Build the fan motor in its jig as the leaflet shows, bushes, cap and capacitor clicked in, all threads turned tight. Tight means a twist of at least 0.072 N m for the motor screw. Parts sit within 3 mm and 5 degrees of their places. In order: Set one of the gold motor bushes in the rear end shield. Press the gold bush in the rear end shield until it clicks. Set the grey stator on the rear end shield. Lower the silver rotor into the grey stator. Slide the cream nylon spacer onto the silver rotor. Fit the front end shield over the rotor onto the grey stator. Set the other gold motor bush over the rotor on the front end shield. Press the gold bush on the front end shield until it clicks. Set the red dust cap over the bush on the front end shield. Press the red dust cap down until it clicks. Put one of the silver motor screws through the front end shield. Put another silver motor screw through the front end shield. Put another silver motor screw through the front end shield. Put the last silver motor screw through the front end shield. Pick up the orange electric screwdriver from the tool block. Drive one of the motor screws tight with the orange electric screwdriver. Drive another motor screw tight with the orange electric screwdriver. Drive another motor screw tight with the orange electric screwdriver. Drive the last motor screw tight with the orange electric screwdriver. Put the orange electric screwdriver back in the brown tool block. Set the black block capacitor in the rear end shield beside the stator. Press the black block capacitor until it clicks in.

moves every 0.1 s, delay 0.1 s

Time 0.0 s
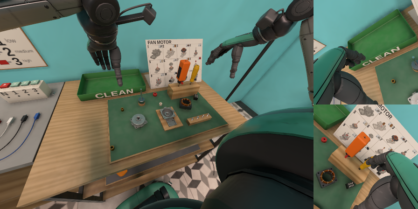C546 R570548354500600500452500588096t515488623i521606624m504606625r487607622l472604602e616556282 L469550335501600500548500412096t515512623i521394624m504394625r487393622l472396602e414519261 E471539

hold
B499498499
B498493497
B495485493
B492476490
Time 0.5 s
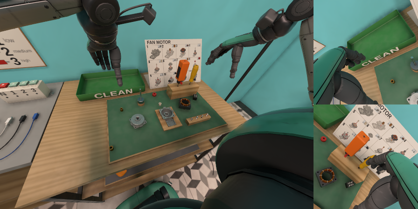C546 R570547354501600500452500588096t515488623i521606624m504606625r487607622l472604602e616556282 L469550335501600500548499412096t515512623i521394624m504394625r487393622l472396602e414519261 E471539

B489469487
B488464485
B486459482
B485456481
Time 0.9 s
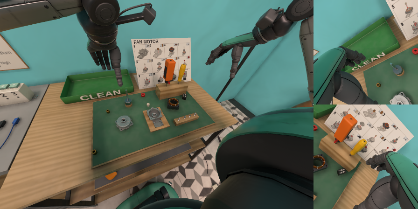C546 R570548354500600500452500588096t515488623i521606624m504606625r487607622l472604602e613556282 L469550335501600500548499412096t515512623i521394624m504394625r487393622l472396602e411519260 E471539

B484454480
B484454480
B484454480
B485456481
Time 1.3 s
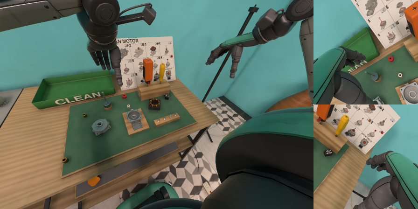C546 R570548354500600500452500588096t515488623i521606624m504606625r487607622l472604602e613556282 L469550335501600500548499412096t515512623i521394624m504394625r487393622l472396602e411519260 E471539

B486460483
B488466485
B490472488
B493478490
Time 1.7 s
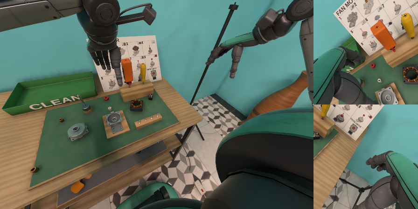C546 R570548354500600500452500588096t515488623i521606624m504606625r487607622l472604602e615556281 L469550335500600500548500412096t515512623i521394624m504394625r487393622l472396602e413519261 E471539

B495486494
R498499500 L498500500
hold
hold
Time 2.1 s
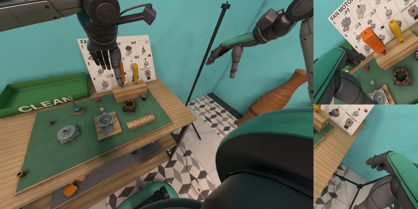C546 R570548354500600500452500588096t515488623i521606624m504606625r487607622l472604602e615556281 L469550335500600500548500412096t515512623i521394624m504394625r487393622l472396602e413519261 E471539

hold
hold
hold
E509500
